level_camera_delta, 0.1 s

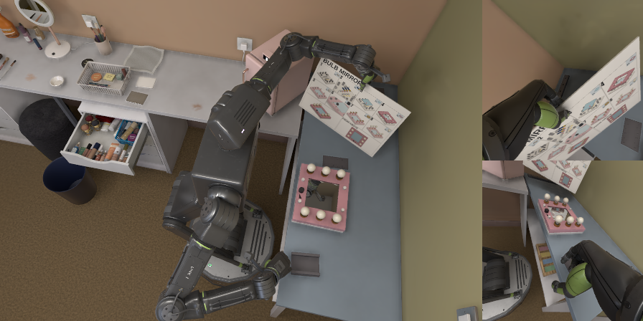R 120 1321 305, -14 96 23, 80 -3 61, 26, tips 15 18 124, 15 75 126, 6 43 74, -10 40 66, -21 39 59. L 494 1049 935, -9 100 -2, -76 -8 -64, 0, tips 15 -41 123, 18 -53 126, 6 -52 124, -10 -44 56, -22 -41 51. Base. Camera 1441, 0 87 49, 100 0 0

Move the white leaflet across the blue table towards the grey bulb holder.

R500500500500500500499t500500500i500500500m500500500r500500500l499500500 L507514524499492499500t501474487i501518492m500509495r500500500l500500500 B500500500
